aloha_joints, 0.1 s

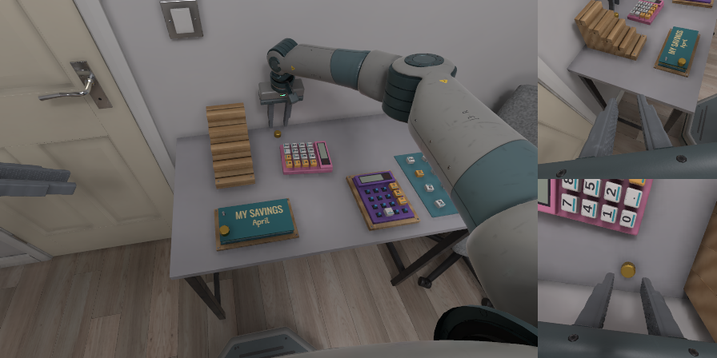R joints 81 18 -96 56 -99 70 -140, 810 -166 61, 17 0 -99, 0 100 0, 40. L joints 10 73 -1 125 -80 66 -26, 501 333 245, 35 -61 -71, -87 -50 0, 30. Torso joints 721. Base. Head -10 53. Camera 129 -11 658, 60 -11 -80, -17 -98 0
[0.168, 1.279, -0.018, 2.183, -1.399, 1.147, -0.455, 0.23, 1.416, 0.320, -1.669, 0.971, -1.727, 1.229, -2.443, 0.32, 0.721, 0.000, 0.000, 0.000, -0.176, 0.917]

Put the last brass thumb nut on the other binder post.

[0.169, 1.279, -0.019, 2.183, -1.399, 1.148, -0.455, 0.23, 1.386, 0.305, -1.674, 0.936, -1.736, 1.201, -2.455, 0.32, 0.721, 0.000, 0.000, 0.000, -0.175, 0.917]
